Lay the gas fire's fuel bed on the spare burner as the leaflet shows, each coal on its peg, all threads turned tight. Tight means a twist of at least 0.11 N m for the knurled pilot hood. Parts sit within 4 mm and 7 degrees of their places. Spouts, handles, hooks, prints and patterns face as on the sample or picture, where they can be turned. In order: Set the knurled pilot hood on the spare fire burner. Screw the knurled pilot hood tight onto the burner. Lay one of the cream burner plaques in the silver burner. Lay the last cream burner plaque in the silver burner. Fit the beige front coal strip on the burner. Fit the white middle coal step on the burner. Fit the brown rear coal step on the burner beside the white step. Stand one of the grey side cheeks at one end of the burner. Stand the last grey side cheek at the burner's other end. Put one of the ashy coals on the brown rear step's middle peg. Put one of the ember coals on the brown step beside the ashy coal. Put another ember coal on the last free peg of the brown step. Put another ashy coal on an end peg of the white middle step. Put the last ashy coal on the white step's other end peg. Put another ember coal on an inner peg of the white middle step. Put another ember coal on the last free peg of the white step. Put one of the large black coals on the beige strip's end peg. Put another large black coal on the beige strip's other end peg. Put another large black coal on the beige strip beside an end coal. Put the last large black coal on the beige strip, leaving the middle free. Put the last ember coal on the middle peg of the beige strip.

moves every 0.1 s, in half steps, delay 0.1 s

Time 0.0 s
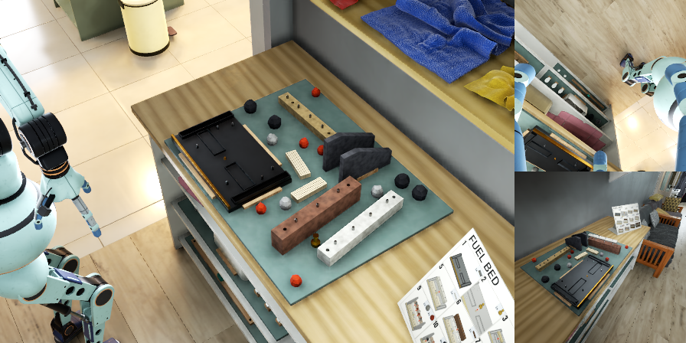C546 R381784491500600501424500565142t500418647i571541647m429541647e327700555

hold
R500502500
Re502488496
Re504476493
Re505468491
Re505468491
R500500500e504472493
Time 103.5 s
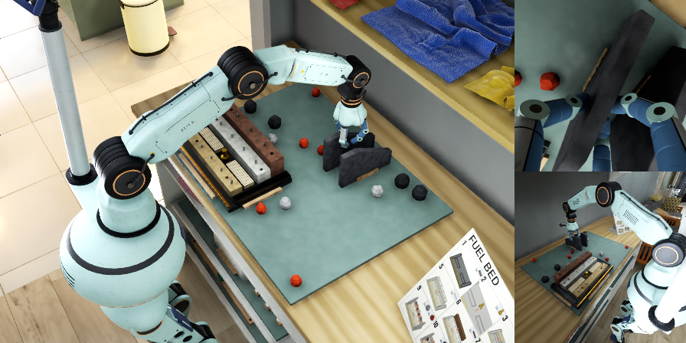C546 R552837600499600500553501415017t500480646i511509644m489509644e480742564

R500490500t500512495i496493497
R500480500
R500468500
R501460498
R501460498i497492497m503492497
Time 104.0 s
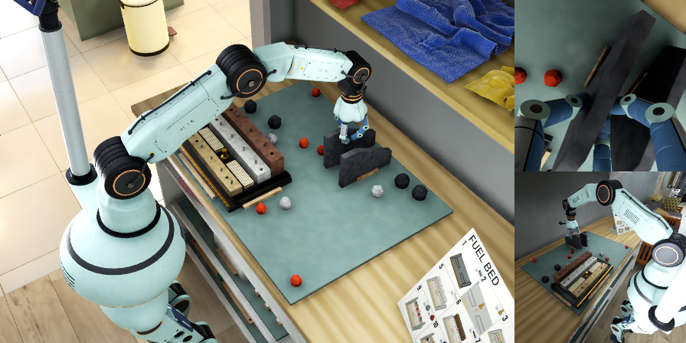C546 R552832600499600500553501415016t500480646i511509644m489509644e479740564

R500468500t500511495i494494496m506494496
R499482502
hold
R500500500
hold
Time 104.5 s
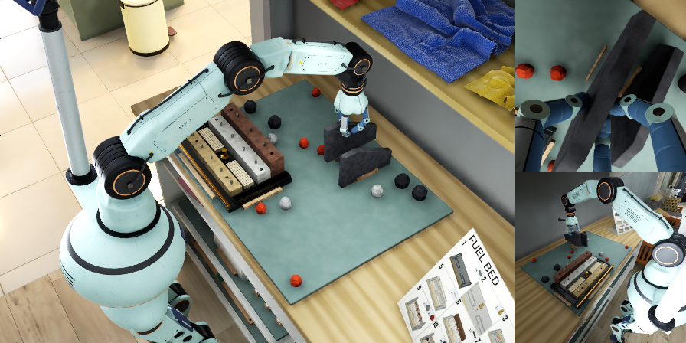C546 R552826600499600500553501415016t500480646i510509643m490509644e478738563

R498496499
R498480499500496500500
R495462502500490500500
R480448508498476499500
R463442515498462499500
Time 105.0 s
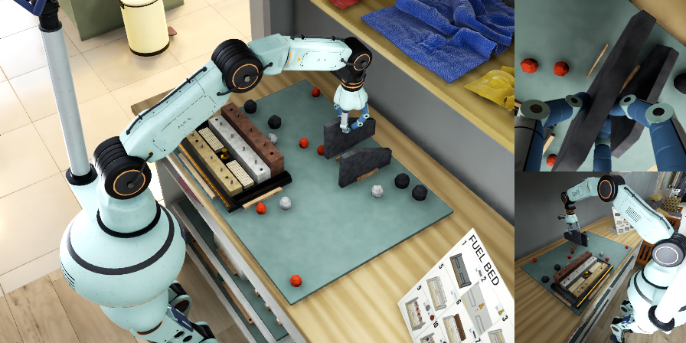C546 R551820601499600500558500419016t500480646i510509643m490509643e477736563

R443450525500450500500
R425464532500444500500
R419478535500442500500
R419486535500440500500
R425492532497440501500
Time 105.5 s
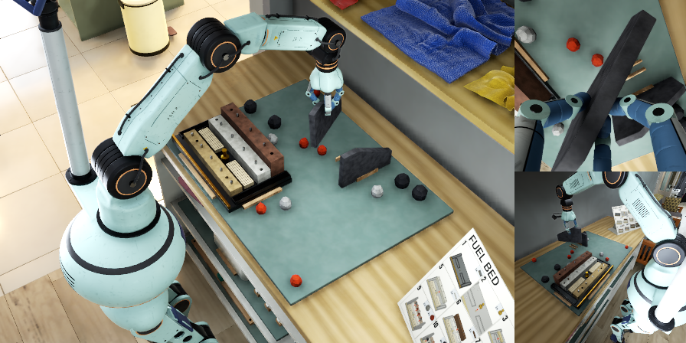C546 R533810608501600500590499457015t500480646i510509643m490509643e465721564

R426496530497440501500
R428496531499440502500
R431494530499440502500
R434496529499440502500
R432496528497440501500
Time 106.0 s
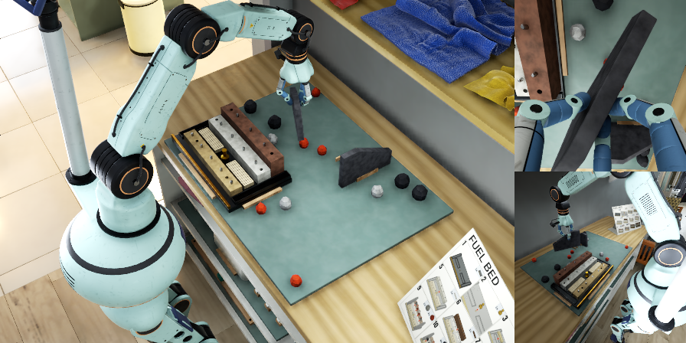C546 R513809617501600499599499514015t500480646i510509643m490509643e453712565

R434496529497440501500
R434496529499442502500
R432496528499440502500
R434496527497440501500
R434496529497440501500
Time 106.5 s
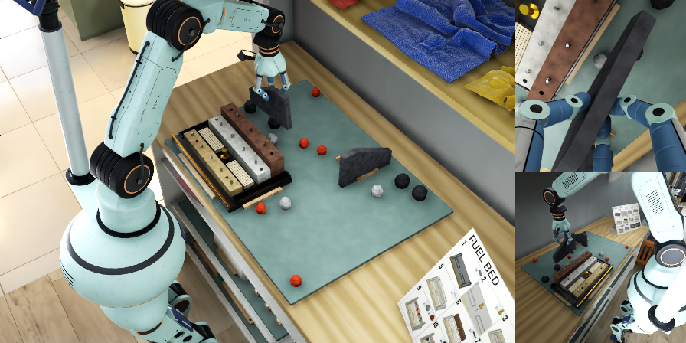C546 R495808624502600498575500566015t500480646i510509643m490509643e443707566

R434496529498442504500
R432494528498442504500
R431496530497440501500
R428496531497440501500
R425496532498442504500
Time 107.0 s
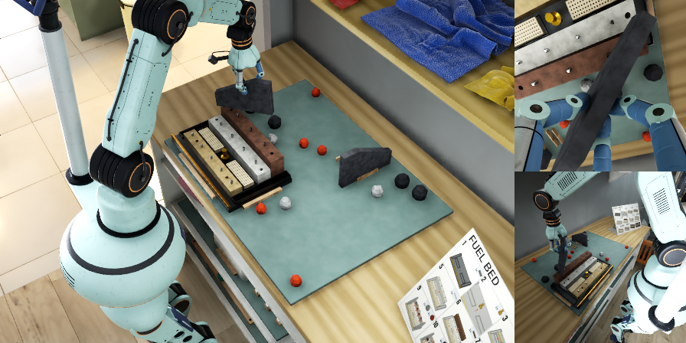C546 R476807633503600496527503596015t500480646i510509643m490509643e435704568

R424496531498442504500
R420496533496440503500
R417498536497440501500
R418504537499444502500
R425510533498452504500
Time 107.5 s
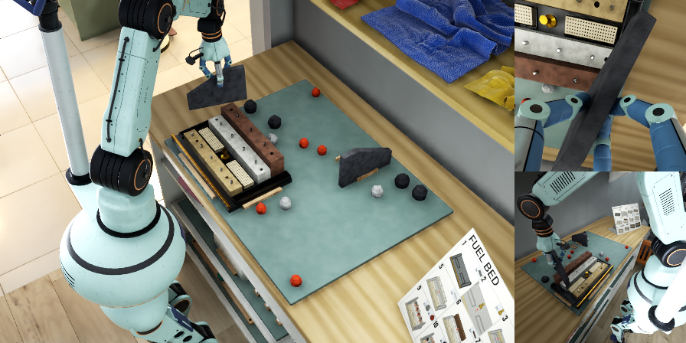C546 R454807642503600496471505596015t500480646i510509643m490509643e427703571

R440518525498462504500
R463526515499476502500
R486530506500488500500
R497520501
hold
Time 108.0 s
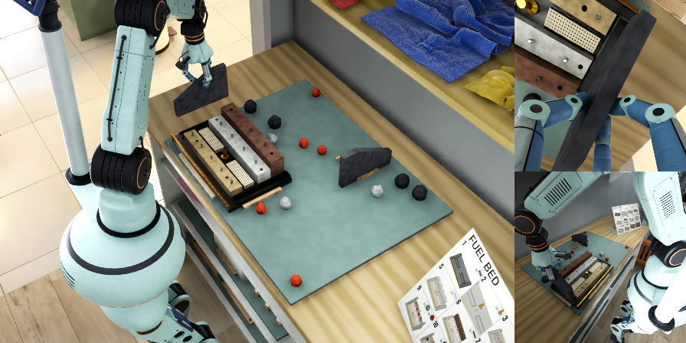C546 R442813647503600495448506585015t500480646i510509643m490509643e423705577

hold
R500498500
R500502500499500502500
R505516498496500503500
R509532496494500504500
R509548496493500505500
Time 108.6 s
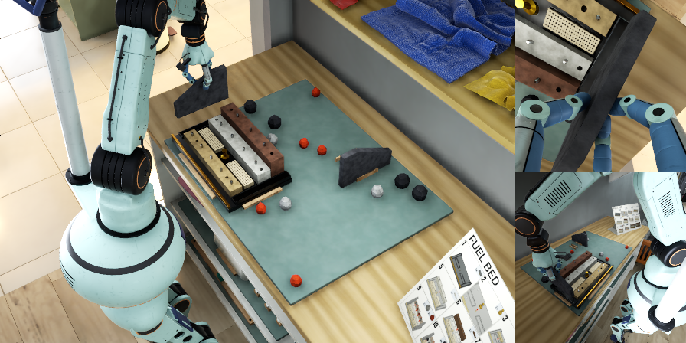C546 R443815646502600494448506585015t500480646i510509643m490509643e424706578

R506552496495500506500
R505546496
R504534497
R502526496
R501522498
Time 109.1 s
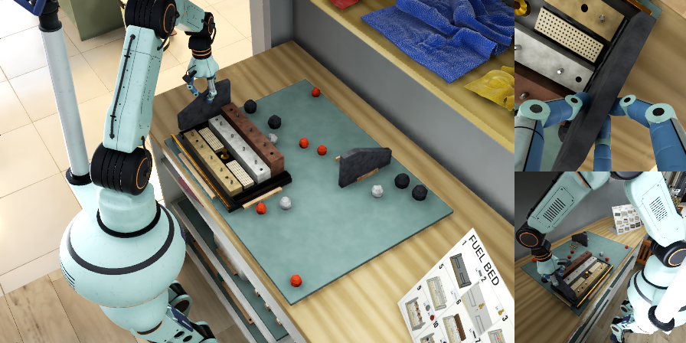C546 R444827645499600490447508585015t500480646i510509643m490509643e427712584

R502516501
R503512504
R504506502
R504504502
R500504500502500496500
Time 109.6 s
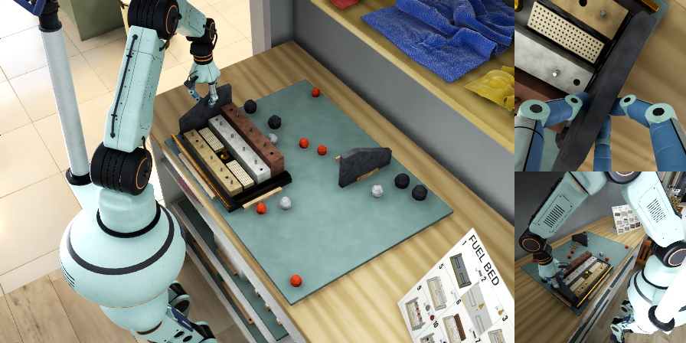C546 R445831645499600490447508585015t500480646i510509643m490509643e428714586

R495504497504500493500
R491506495505500494500
R491506495505500496500
R496502498502500496500
R498500499
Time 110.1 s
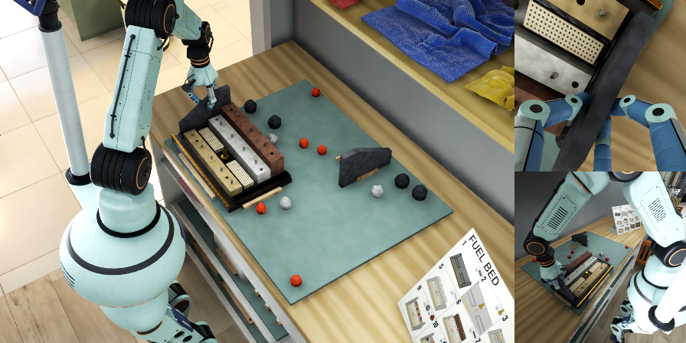C546 R444833645503600493448507585015t500480646i510509643m491509643e426713585

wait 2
Rt500508497i497495498m503495498
R500498500t500503499i499498499m501498499
R500496500t500499500i501501500m499501500
R500496500t500497500i503502500m497502500
R500492500t500495499i505502500m495502500
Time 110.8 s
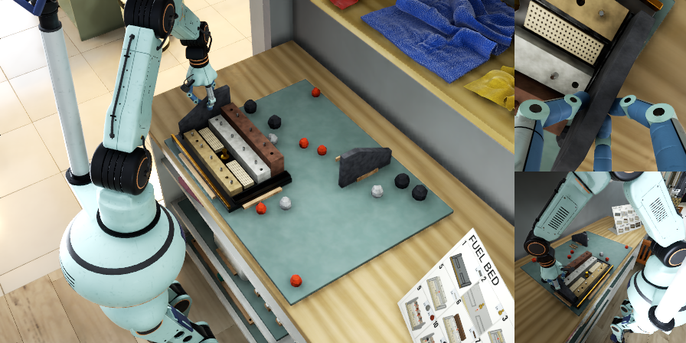C546 R444832644504600494448507585017t500478647i510510643m490510643e426712585

R499484502t500490499i513505502m486505502
R499464502t500492500i513504503m487504503
R499442502i511504503m489504503
R507424499m494502502
R522420491i503501501
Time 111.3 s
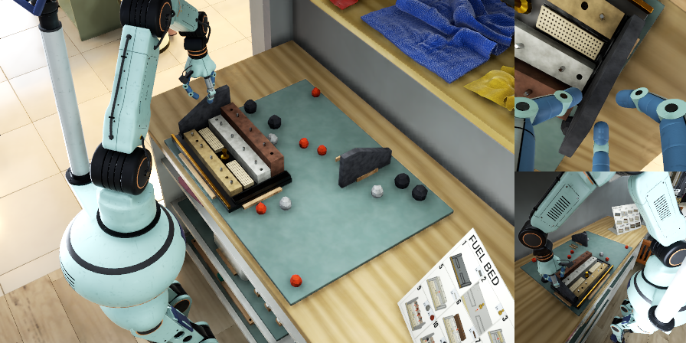C546 R444822645504600494448507585042t500469646i524515646m476515646e425709581

R556444475i502500500m498500500
R584472458500500500500
R597492451502500501500i501500500m499500500
R600498450
R597500451500502500500
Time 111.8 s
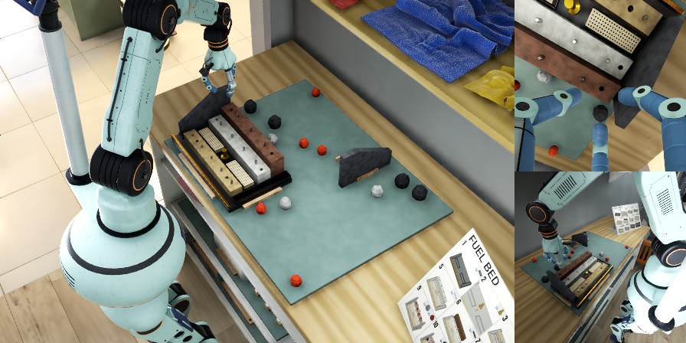C546 R463812635503600495448506585045t500469646i526515646m474515646e429704571

R594500452500502500500
R597502451
R597500451503500499500
R598500449
R597500451500500500500
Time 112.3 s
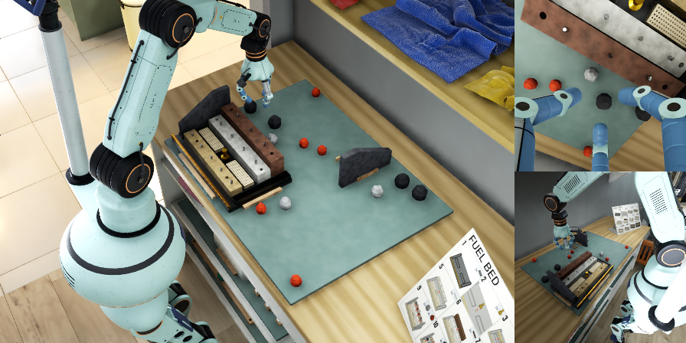C546 R490812622502600497449504586046t500469646i526515646m473516647e440705566

R597502451500502500500
R595502450
R598500449502500501500
R597500451
R599500452
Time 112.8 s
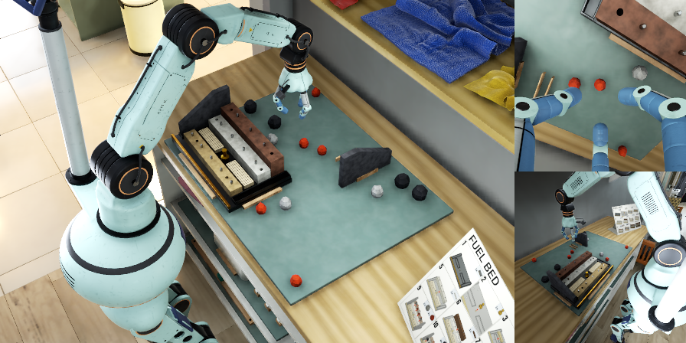C546 R516812608500600498449502586046t500469646i526515646m473516647e452710563

R600500450501502498500
R597500451503502499500
R598502449
R595506450500500500500
R593514453500500500500
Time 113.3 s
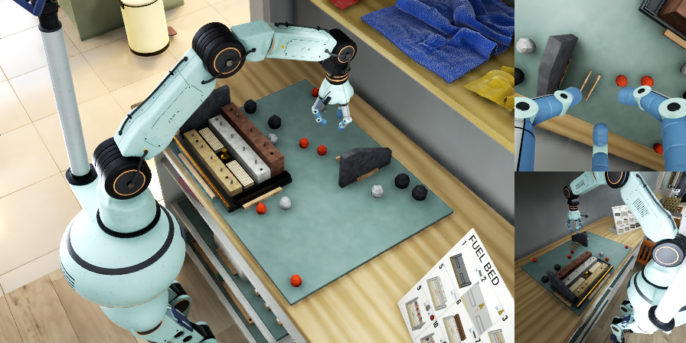C546 R543812594499600499450500586046t500469646i526515646m473516647e468721559

R582528459
R567538465
R542542479501502498500
R521540490
R508524497
